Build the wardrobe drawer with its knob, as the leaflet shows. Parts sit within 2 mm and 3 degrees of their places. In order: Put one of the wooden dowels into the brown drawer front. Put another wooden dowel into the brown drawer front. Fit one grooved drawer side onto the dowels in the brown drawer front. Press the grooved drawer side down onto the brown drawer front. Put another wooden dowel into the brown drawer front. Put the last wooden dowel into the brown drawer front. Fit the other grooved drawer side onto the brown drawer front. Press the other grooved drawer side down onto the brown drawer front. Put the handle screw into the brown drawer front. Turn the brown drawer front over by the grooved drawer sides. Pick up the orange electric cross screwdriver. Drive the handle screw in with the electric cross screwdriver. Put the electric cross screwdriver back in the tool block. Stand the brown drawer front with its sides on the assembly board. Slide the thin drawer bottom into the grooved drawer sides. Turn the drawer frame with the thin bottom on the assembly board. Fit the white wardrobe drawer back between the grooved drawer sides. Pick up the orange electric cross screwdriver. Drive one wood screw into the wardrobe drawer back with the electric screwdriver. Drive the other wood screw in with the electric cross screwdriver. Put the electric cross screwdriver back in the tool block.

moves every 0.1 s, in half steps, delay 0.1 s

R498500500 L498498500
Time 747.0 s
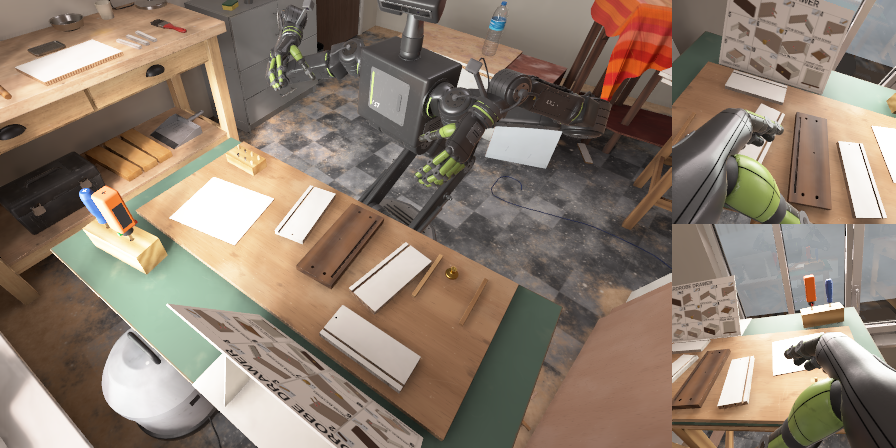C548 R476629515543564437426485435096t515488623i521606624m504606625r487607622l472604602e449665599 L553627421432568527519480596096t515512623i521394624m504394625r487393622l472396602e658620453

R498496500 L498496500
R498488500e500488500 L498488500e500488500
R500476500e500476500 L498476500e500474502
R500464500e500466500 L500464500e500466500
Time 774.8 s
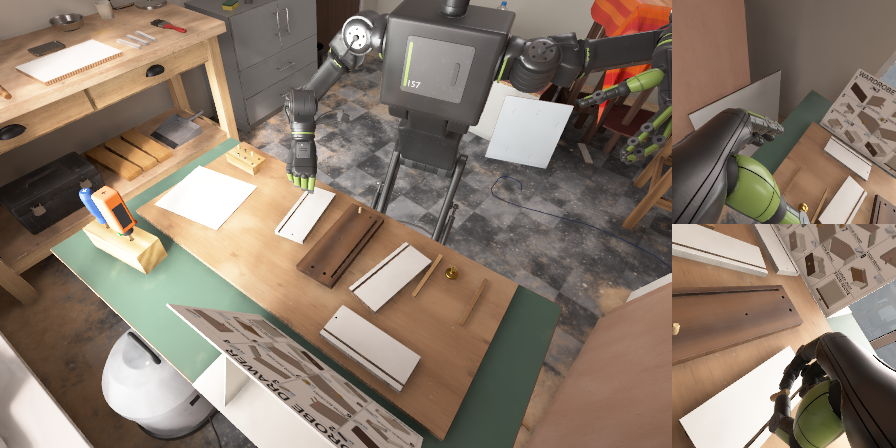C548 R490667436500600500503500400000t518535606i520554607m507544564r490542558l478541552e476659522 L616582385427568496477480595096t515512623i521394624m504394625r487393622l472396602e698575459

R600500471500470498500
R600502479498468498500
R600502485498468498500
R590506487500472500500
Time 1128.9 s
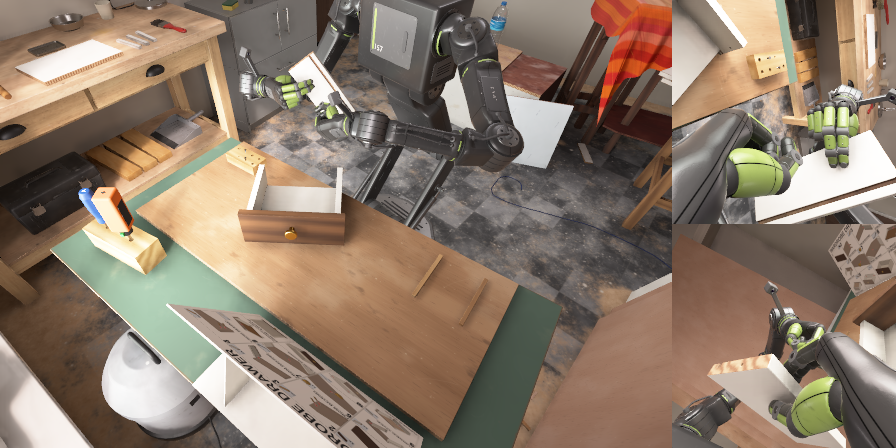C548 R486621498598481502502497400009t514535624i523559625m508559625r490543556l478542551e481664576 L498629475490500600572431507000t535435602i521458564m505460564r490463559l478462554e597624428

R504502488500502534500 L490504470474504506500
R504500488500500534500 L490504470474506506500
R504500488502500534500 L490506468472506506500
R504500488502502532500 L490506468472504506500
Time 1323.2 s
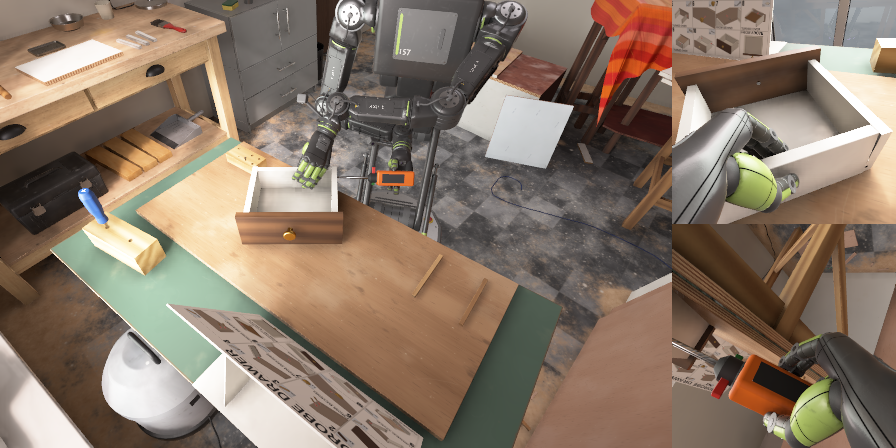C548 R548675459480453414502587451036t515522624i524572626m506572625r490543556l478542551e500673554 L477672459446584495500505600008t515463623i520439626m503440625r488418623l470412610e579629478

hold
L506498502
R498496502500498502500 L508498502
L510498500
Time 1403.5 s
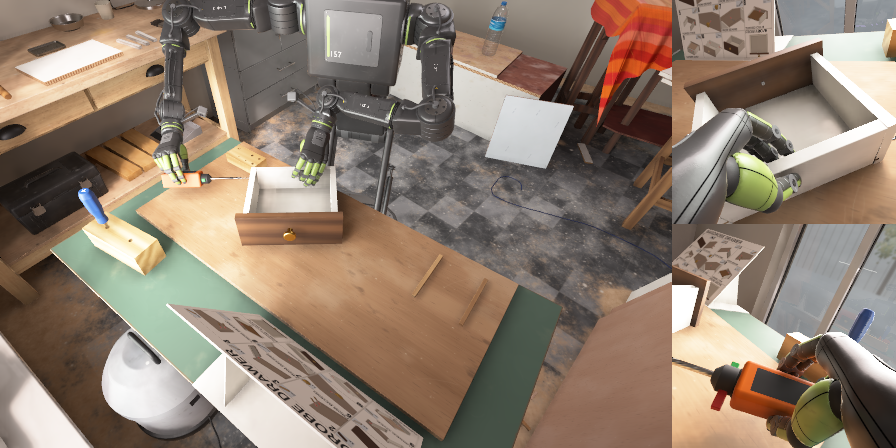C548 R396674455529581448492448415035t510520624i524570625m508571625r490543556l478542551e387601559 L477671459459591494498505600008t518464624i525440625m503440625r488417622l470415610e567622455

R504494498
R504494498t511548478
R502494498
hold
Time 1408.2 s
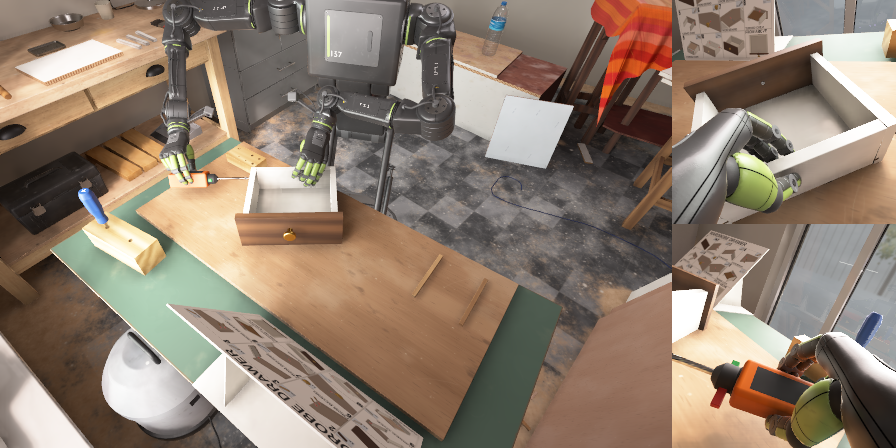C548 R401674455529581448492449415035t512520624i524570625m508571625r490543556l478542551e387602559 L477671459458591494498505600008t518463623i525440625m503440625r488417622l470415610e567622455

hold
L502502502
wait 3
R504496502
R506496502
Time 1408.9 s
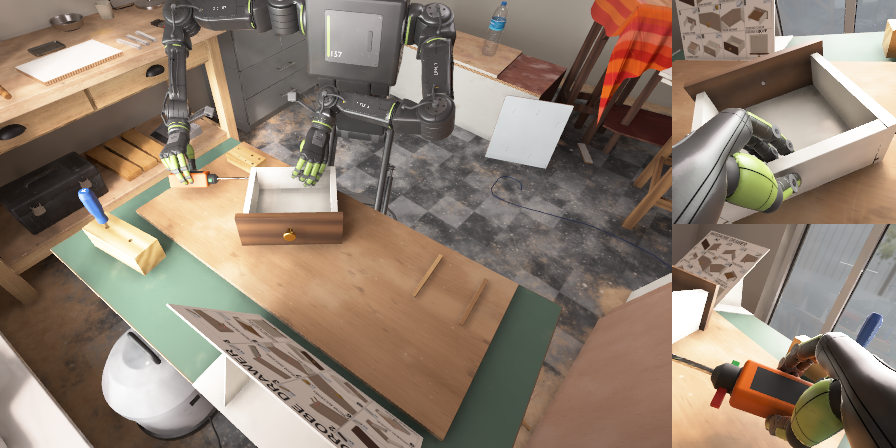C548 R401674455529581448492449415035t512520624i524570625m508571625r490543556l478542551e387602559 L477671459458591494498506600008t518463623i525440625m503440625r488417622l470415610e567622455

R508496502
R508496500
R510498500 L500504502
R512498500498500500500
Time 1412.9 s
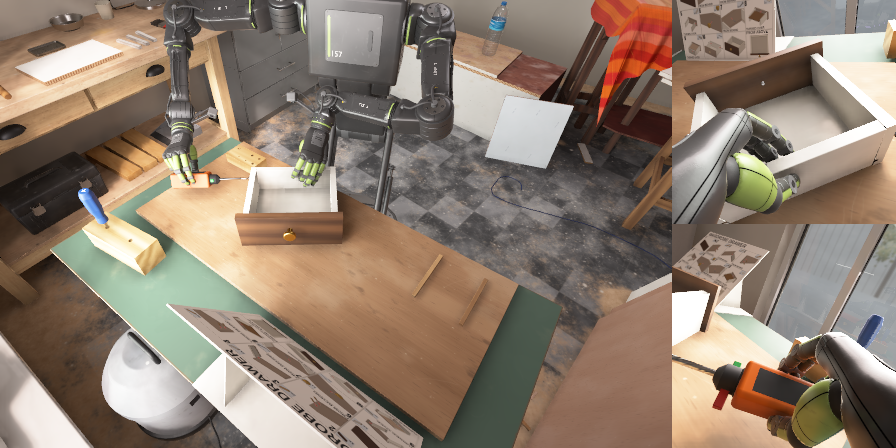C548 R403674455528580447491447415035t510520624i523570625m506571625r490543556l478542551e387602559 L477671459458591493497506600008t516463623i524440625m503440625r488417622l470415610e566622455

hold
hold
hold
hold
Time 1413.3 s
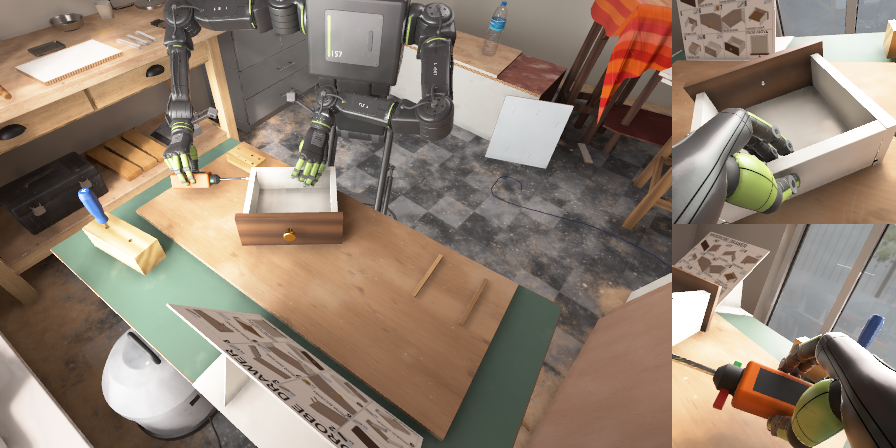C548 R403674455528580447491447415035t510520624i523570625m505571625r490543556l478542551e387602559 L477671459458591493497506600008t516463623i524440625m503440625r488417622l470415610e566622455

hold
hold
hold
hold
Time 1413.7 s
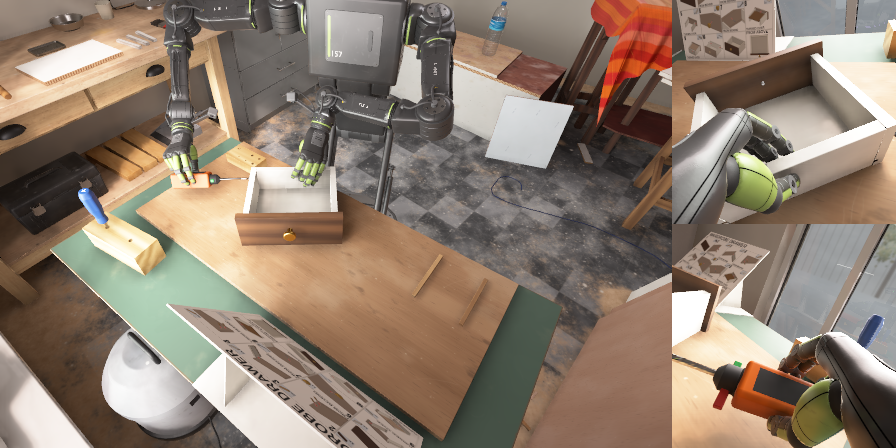C548 R403674455528580447491447415035t510520624i523570625m505571625r490543556l478542551e387602559 L477671459458591493497506600008t516463623i524440625m503440625r488417622l470415610e566622455

hold
hold
hold
hold
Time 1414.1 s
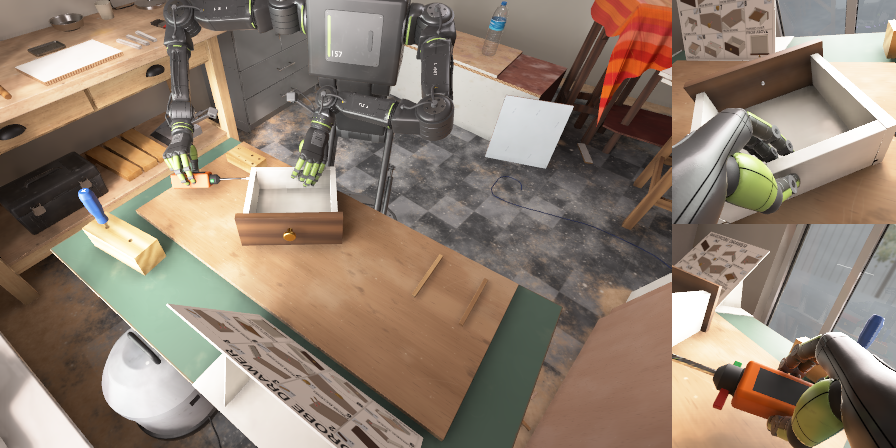C548 R403674455528580447491447415035t510520624i523570625m505571625r490543556l478542551e387602559 L477671459458591493497506600008t516463623i524440625m503440625r488417622l470415610e566622455

hold
hold
hold
hold
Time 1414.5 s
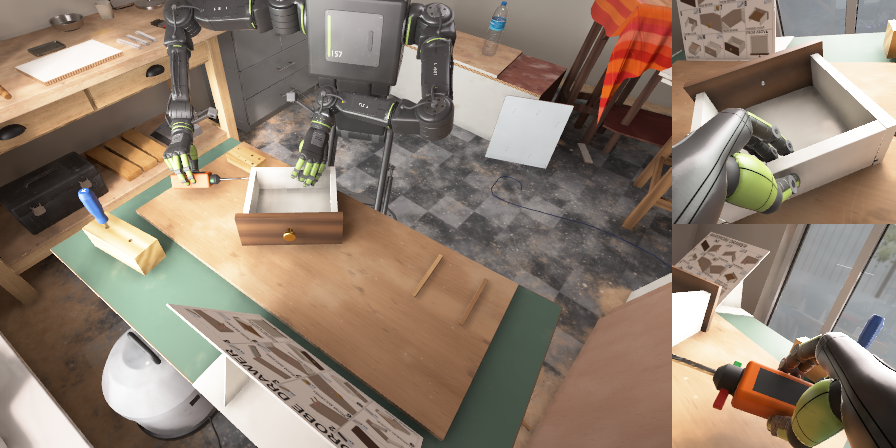C548 R403674455528580447491447415035t510520624i523570625m505571625r490543556l478542551e387602559 L477671459458591493497506600008t516463623i524440625m503440625r488417622l470415610e566622455

hold
hold
hold
hold
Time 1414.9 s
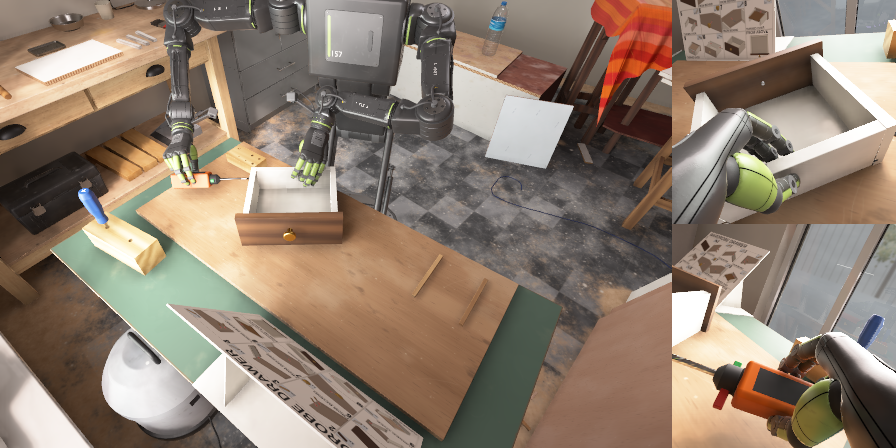C548 R403674455528580447491447415035t510520624i523570625m505571625r490543556l478542551e387602559 L477671459458591493497506600008t516463623i524440625m503440625r488417622l470415610e566622455

hold
hold
hold
hold
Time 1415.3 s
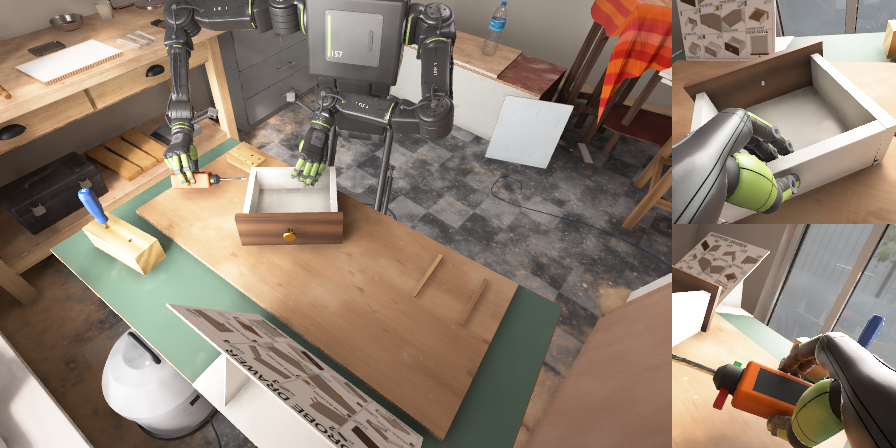C548 R403674455528580447491447415035t510520624i523570625m505571625r490543556l478542551e387602559 L477671459458591493497506600008t516463623i524440625m503440625r488417622l470415610e566622455

hold
hold
hold
hold
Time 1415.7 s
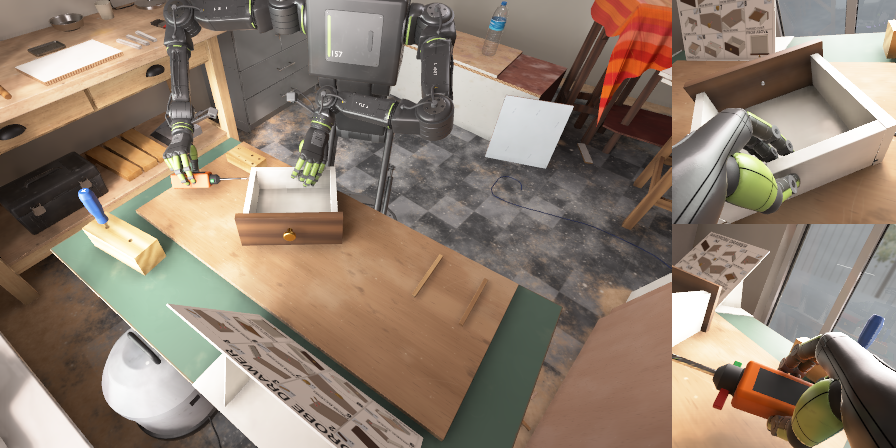C548 R403674455528580447491447415035t510520624i523570625m505571625r490543556l478542551e387602559 L477671459458591493497506600008t516463623i524440625m503440625r488417622l470415610e566622455

hold
hold
hold
hold
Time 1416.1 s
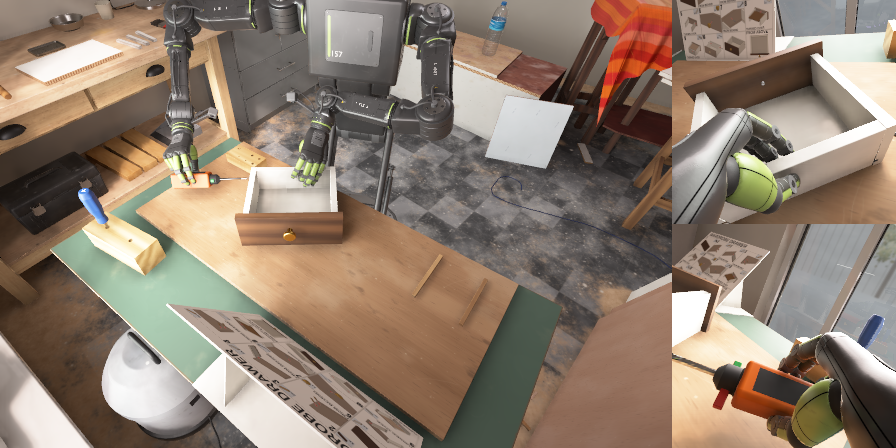C548 R403674455528580447491447415035t510520624i523570625m505571625r490543556l478542551e387602559 L477671459458591493497506600008t516463623i524440625m503440625r488417622l470415610e566622455

hold
hold
hold
hold
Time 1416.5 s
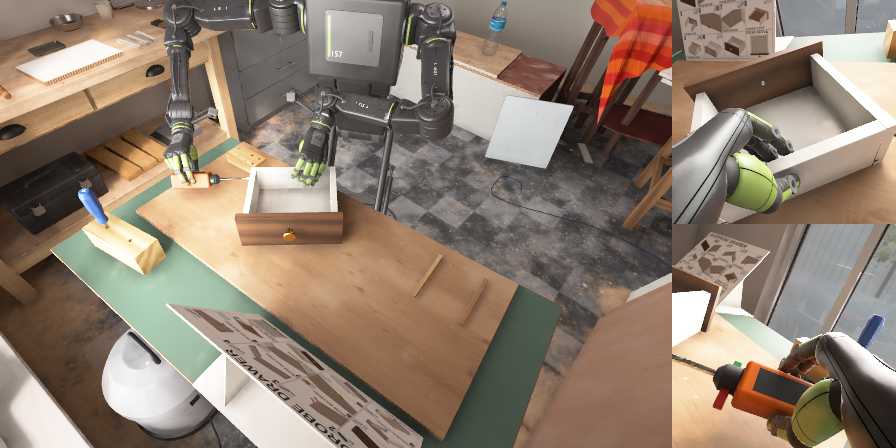C548 R403674455528580447491447415035t510520624i523570625m505571625r490543556l478542551e387602559 L477671459458591493497506600008t516463623i524440625m503440625r488417622l470415610e566622455

hold
hold
hold
hold
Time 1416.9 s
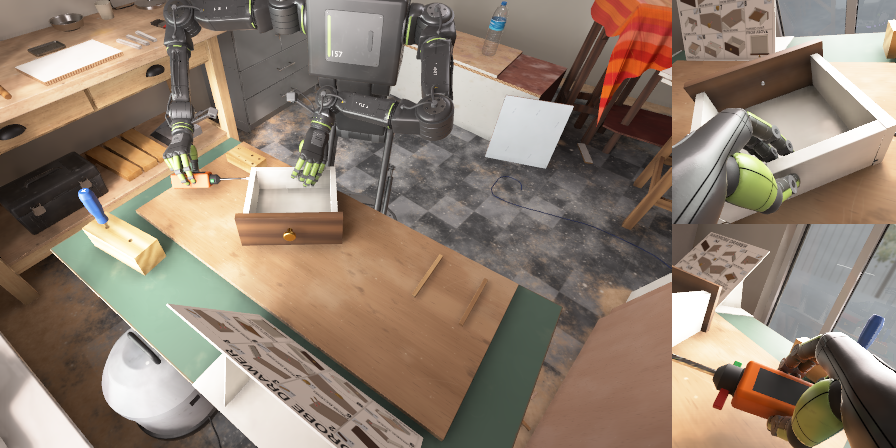C548 R403674455528580447491447415035t510520624i523570625m505571625r490543556l478542551e387602559 L477671459458591493497506600008t516463623i524440625m503440625r488417622l470415610e566622455

hold
hold
R514498500
R516498498
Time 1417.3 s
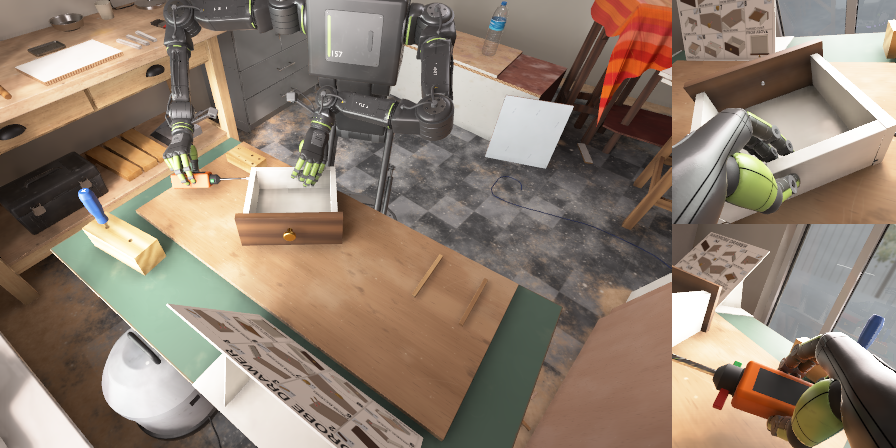C548 R403674455528580447491447415035t510520624i523570625m505571625r490543556l478542551e387602559 L477671459458591493497506600008t516463623i524440625m503440625r488417622l470415610e566622455

hold
hold
R518496498
hold
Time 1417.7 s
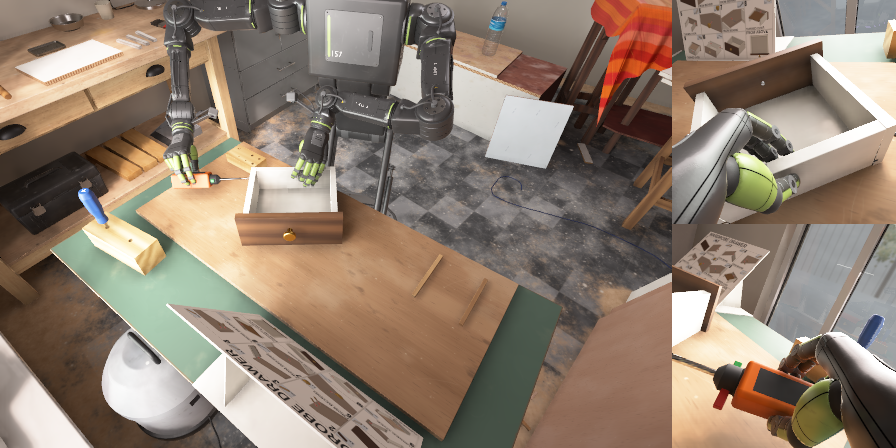C548 R403675455528580447491447415035t510520624i523570625m505571625r490543556l478542551e387602559 L477671459459591493497506600008t516463623i524440625m503440625r488417622l470415610e566622455

R518498498 L488508502
hold
R518498498
hold
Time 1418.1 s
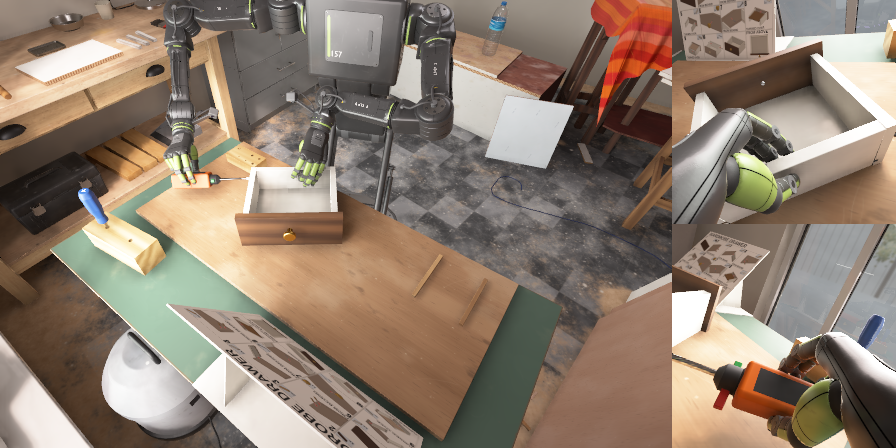C548 R404675455527580447491447416035t509520624i523570625m505571625r490543556l478542551e387602559 L477671459459591493497506600008t516463623i524440625m503440625r488417622l470415610e566622455

R518496498502498498500
L488510502
R518498498
R518498498
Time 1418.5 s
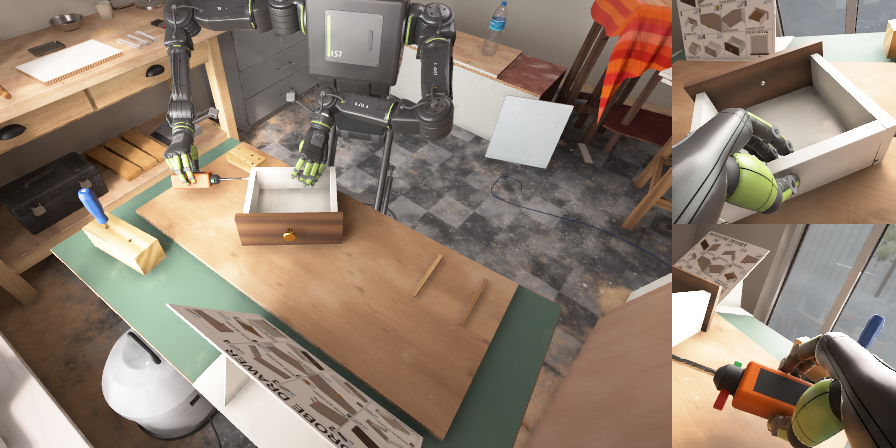C548 R404674455527580447491448415035t509520624i523570625m505571625r490543556l478542551e387602559 L477671459459591493497506600008t516463623i524440625m503440625r488417622l470415610e566622455

hold
hold
R518498498
Rt516548478m500479492
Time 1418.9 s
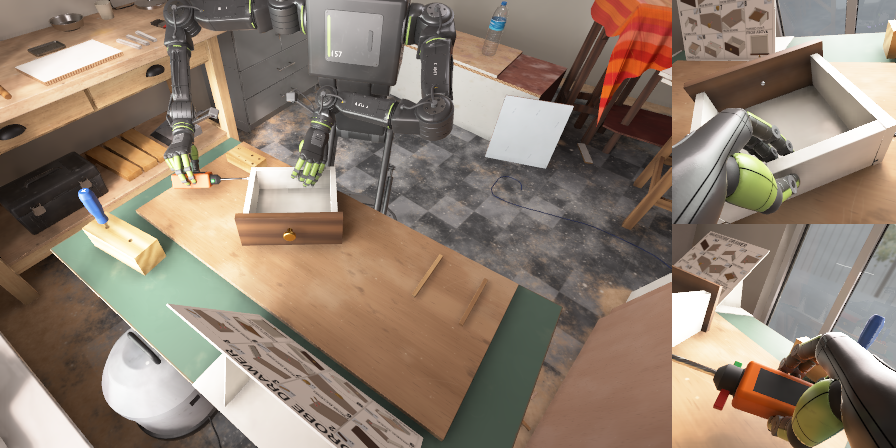C548 R404675455527580447491447415035t509520624i523570625m505571625r490543556l478542551e387602559 L477671459458591493497506600008t516463623i524440625m503440625r488417622l470415610e566622455

hold
R518498498
L486510502
hold
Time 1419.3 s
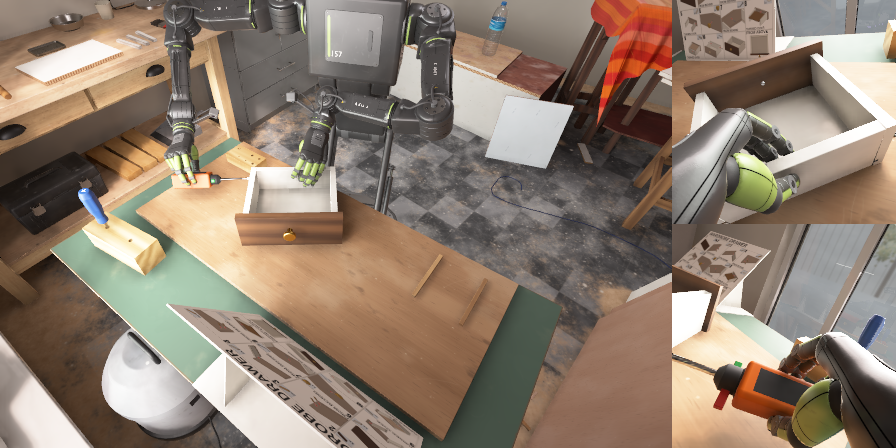C548 R404675455527580447491447415035t509520624i523570625m504571625r490543556l478542551e387602559 L477671459458591493497506600008t516463623i524440625m503440625r488417622l470415610e566622455

hold
hold
R518498496
hold
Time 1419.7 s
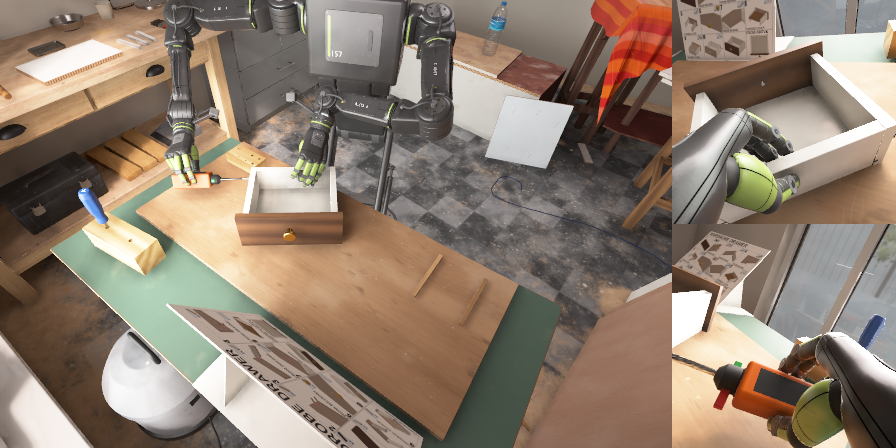C548 R404675455527580447491447415035t509520624i523570625m504571625r490543556l478542551e387602559 L477671459459591493497506600008t516463623i524440625m503440625r488417622l470415610e566622455

R518496498
hold
hold
R518498496
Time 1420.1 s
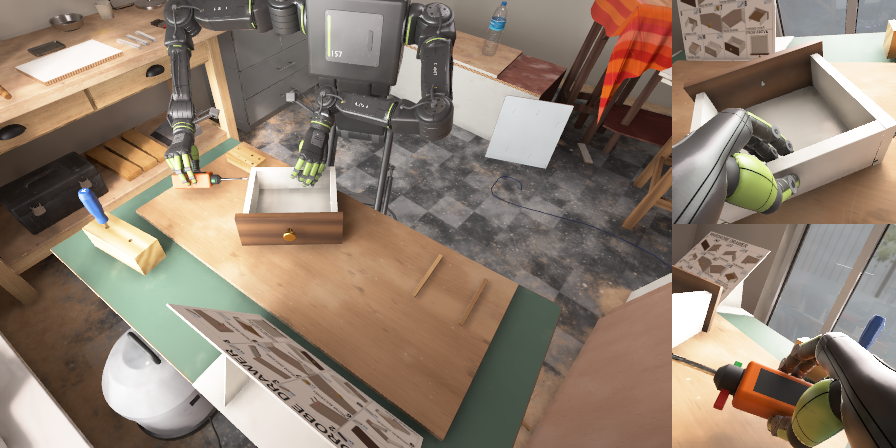C548 R404674455527580447491447415035t509520624i523570625m504571625r490543556l478542551e387602559 L477671459459591493497506600008t516463623i524440625m503440625r488417622l470415610e566622455

hold
hold
R518498498 L486510502
hold
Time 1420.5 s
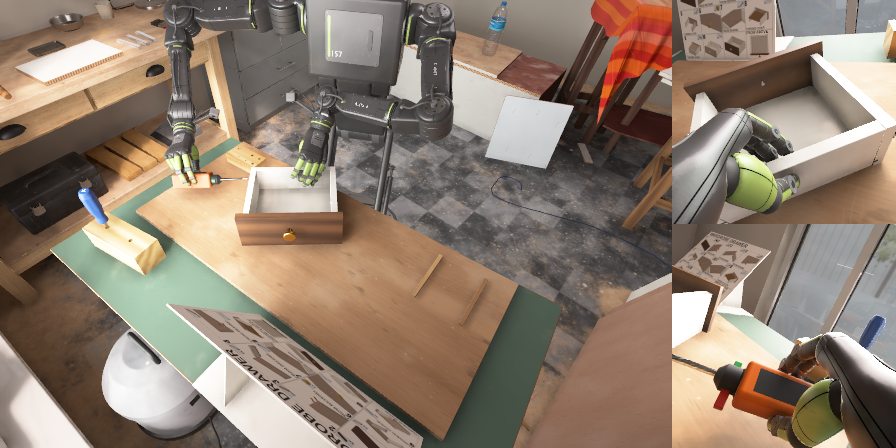C548 R404675455527580447491447415035t509520624i523570625m504571625r490543556l478542551e387602559 L477671459459591493497506600008t516463623i524440625m503440625r488417622l470415610e566622455

R518498498
hold
hold
hold
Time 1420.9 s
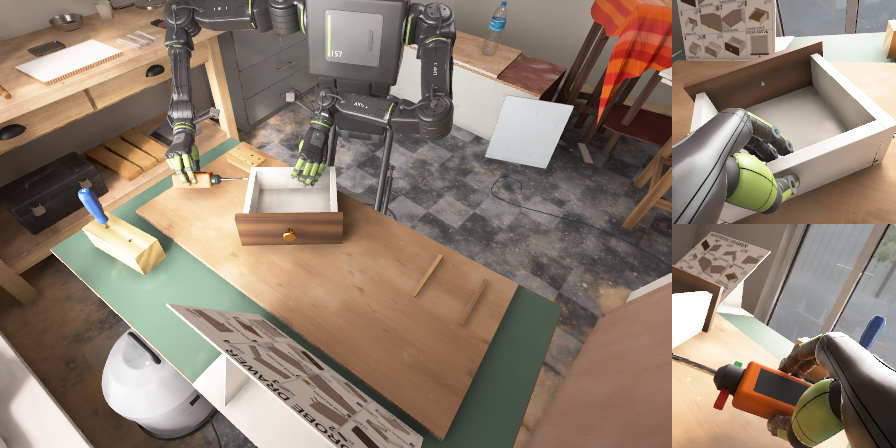C548 R404675455527580447491447415035t509520624i523570625m504571625r490543556l478542551e388602559 L477671459459591493497506600008t516463623i524440625m503440625r488417622l470415610e565622455

R520498498
hold
Rt511547479m501477491
hold
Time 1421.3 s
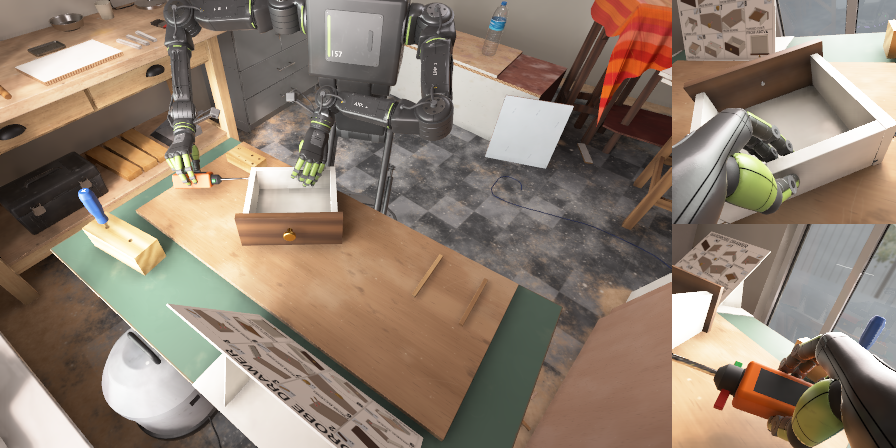C548 R405675455527580447491447416035t509520624i523570625m504571625r490543556l478542551e388602559 L477671459459591493497506600008t516463623i524440625m503440625r488417622l470415610e565622455

hold
R518500498 L484510502
hold
hold
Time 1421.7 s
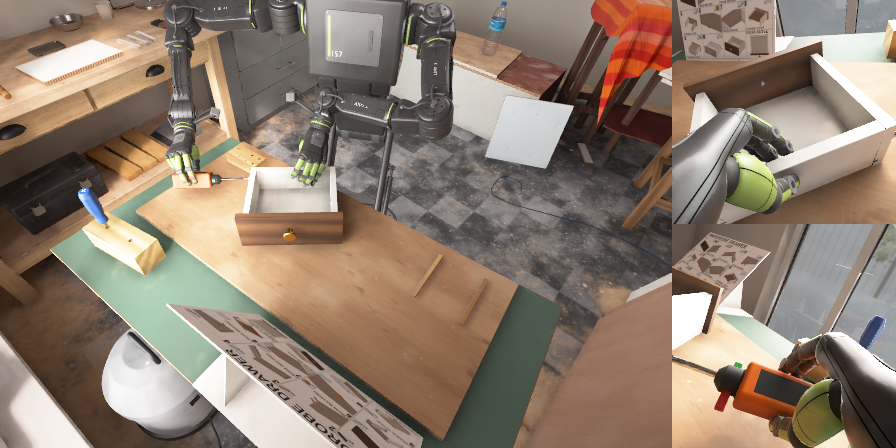C548 R405674455527580447490447416035t508520624i522569625m504571625r490543556l478542551e388602559 L477671459459591493497506600008t516464623i524440625m503440625r488417622l470415610e565622455

hold
hold
hold
hold
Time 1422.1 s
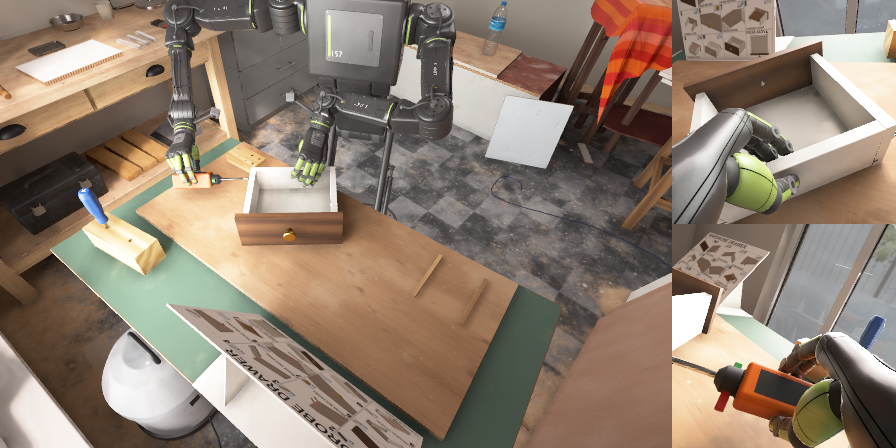C548 R405674455527580447490447416035t507520624i522569625m504571625r490543556l478542551e387602559 L477671459459591493497506600008t516463623i524440625m503440625r488417622l470415610e565622455

hold
hold
R518500498
hold
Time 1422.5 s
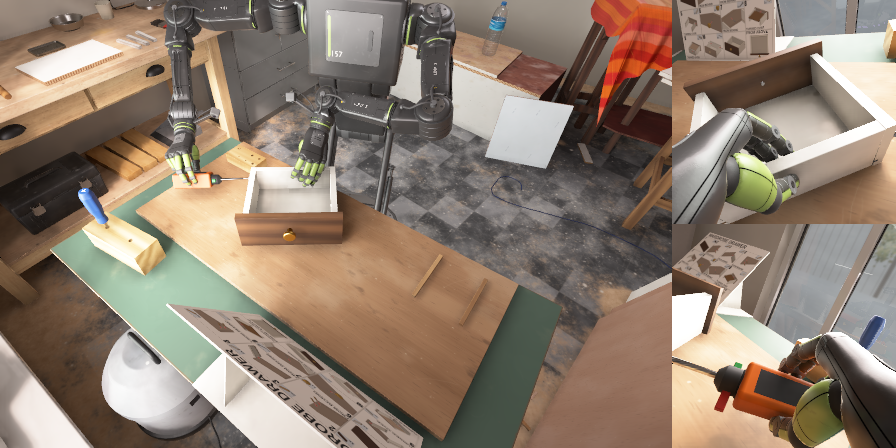C548 R405674455528580447490447416035t507520624i522569625m504571625r490543556l478542551e387602559 L477671459459591493497506600008t516463623i524440625m503440625r488417622l470415610e565622455

Rt514547479
R518500500
hold
hold
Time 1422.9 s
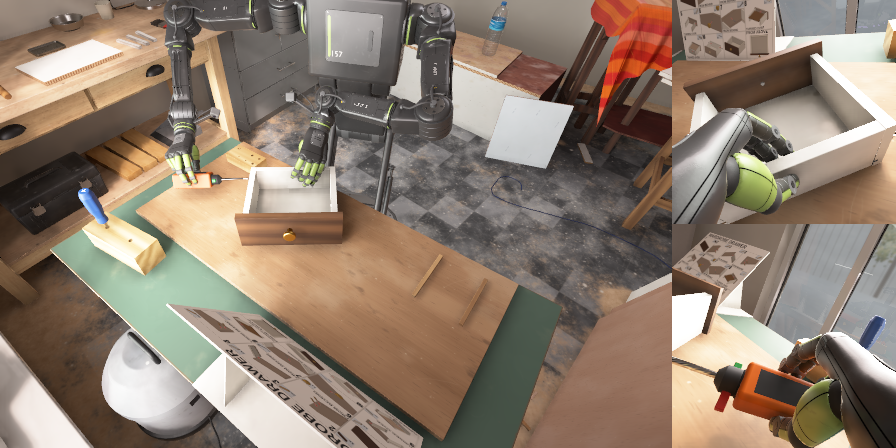C548 R405674455527580447490447416035t508520624i522569625m504571625r490543556l478542551e387602559 L476671459459591493497506600008t516463623i524440625m503440625r488417622l470415610e565622455

hold
hold
hold
hold
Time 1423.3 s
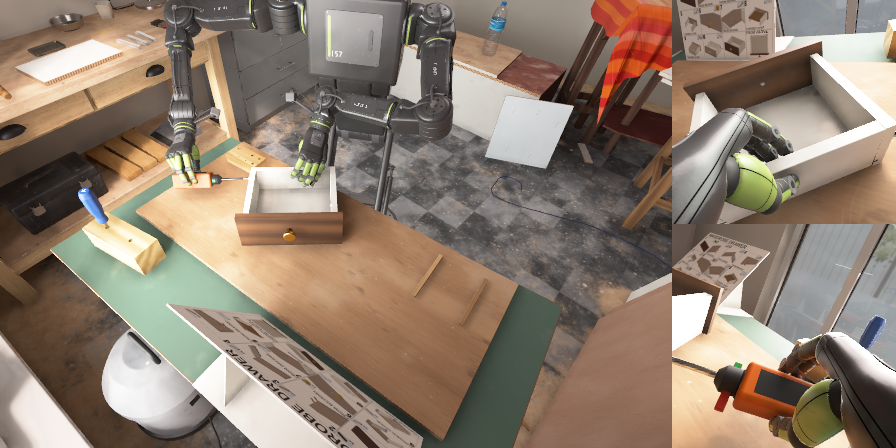C548 R405674455527580447490447416035t508520624i522569625m504571625r490543556l478542551e387602559 L476671459459591493497506600008t516463623i524440625m503440625r488417622l470415610e565622455

hold
hold
Rt515548478
hold
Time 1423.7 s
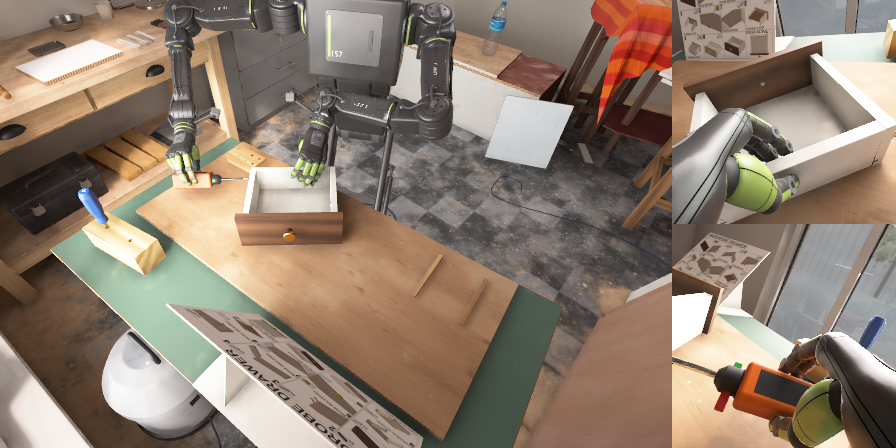C548 R405674455527580447490447416035t508520624i522569625m504571625r490543556l478542551e387602559 L476671459459591493497506600008t516463623i524440625m503440625r488417622l470415610e565622455

hold
hold
hold
hold
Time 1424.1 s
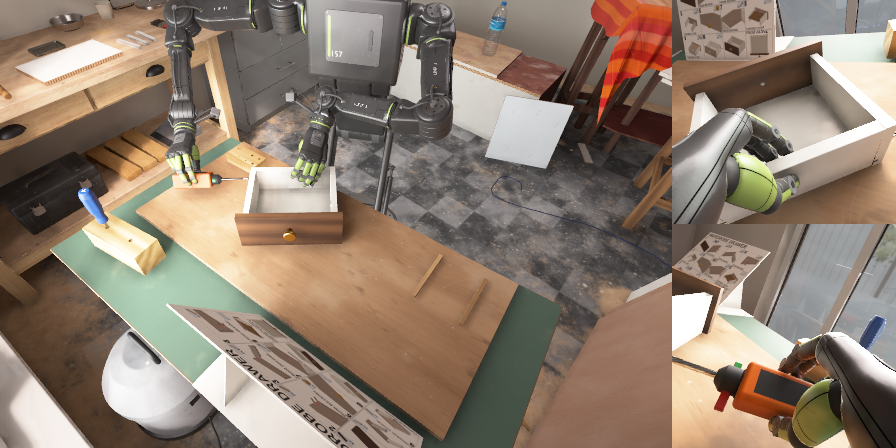C548 R405674455527580447490447416035t508520624i522569625m504571625r490543556l478542551e388602559 L476671459459591493497506600008t516463623i524440625m503440625r488417622l470415610e565622455

hold
hold
hold
hold
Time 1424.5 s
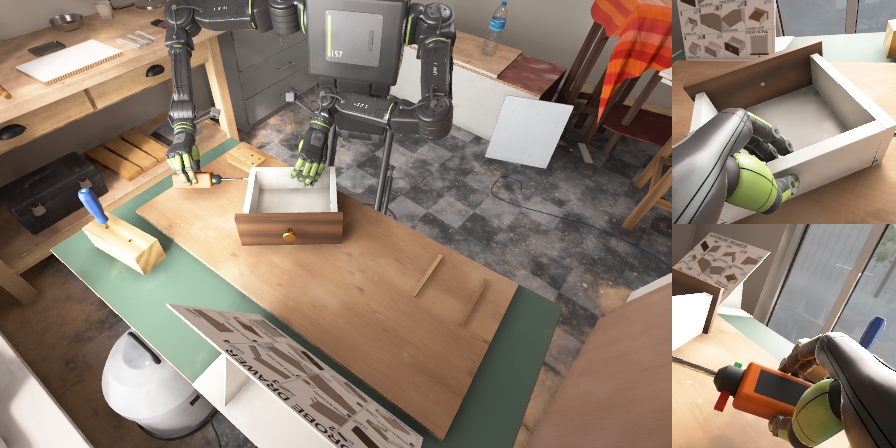C548 R405674455527580447491447416035t508520624i522569625m504571625r490543556l478542551e388602559 L476671459459591493497506600008t516463623i524440625m503440625r488417622l470415610e565622455

hold
hold
hold
hold
